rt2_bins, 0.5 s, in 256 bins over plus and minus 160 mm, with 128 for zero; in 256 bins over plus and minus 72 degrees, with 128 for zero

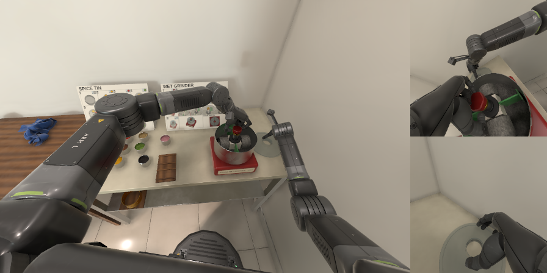R 659 -302 87, 39 24 -89, 51 -86 -1, 76, tips 15 1 125, 24 92 126, 6 92 126, -10 40 66, -22 39 60. L 537 -80 215, 0 0 -100, -33 95 0, 30, tips 15 -16 107, 16 -77 108, 6 -45 63, -10 -42 56, -22 -42 51. Base. Head 7 47. Camera 73 9 662, 68 8 -73, 12 -99 0

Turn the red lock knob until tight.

0 128 128 128 128 128 128 54 128 128 128 128 128 128 128 128 128 128 128 128 128 128 128 127 129 128 128 129 204 176 128 128 128 128 128 128 128 128 134 128 129 133 128 129 132 128 128 128 128 128
